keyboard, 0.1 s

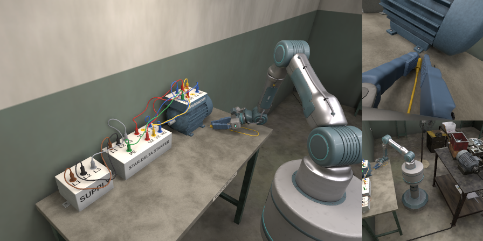R 209 711 1156, -90 39 22, 23 -2 97, 11. Base. Camera 731, 2 52 86, 100 -4 0

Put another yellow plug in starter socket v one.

> d1 r1 x11
